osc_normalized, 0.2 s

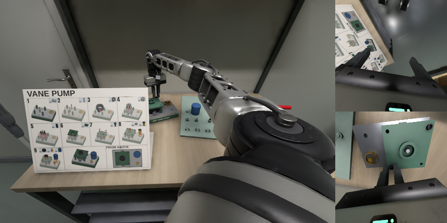R 523 -511 109, 0 0 -100, 40 92 0, 14. L 402 39 288, 0 0 -100, 0 100 0, 110. Base. Head -52 36. Camera 94 -69 440, 50 -64 -59, -79 -62 0

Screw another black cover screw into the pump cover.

[0.000, 0.000, 0.000, 0.000, -0.001, 0.004, 0.99, 0.000, 0.000, 0.000, 0.000, 0.000, 0.000, -1.00, 0.000, 0.000, 0.000, 0.000, 0.000]
